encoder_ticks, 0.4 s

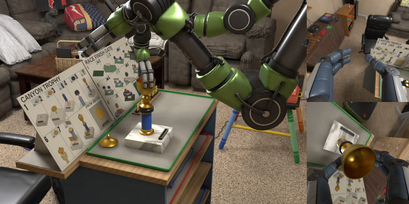R joints -6 43 48 -13 -83 -120, 688 -132 1047, -25 34 -90, -54 73 43, 64, tips 0 -42 145, 12 40 146, -12 38 146. L joints 20 17 123 48 -91 82, 650 320 1329, 81 14 -58, 17 -98 0, 32, tips 0 25 146, 12 -24 147, -12 -24 147. Torso joints 826. Base. Camera 132 1164 1614, 34 -84 -41, -93 -37 -1
1981,2534,2590,1902,1109,684,64,0,-42,145,12,40,146,-12,38,146,2278,2243,3447,2596,1016,2983,32,0,25,146,12,-24,147,-12,-24,147,826,0,0,2048

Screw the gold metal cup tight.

1983,2459,2724,1899,884,1315,50,0,-30,144,12,31,145,-12,31,145,2279,2242,3448,2596,1016,2982,32,0,25,146,12,-25,146,-12,-24,146,826,0,0,2048
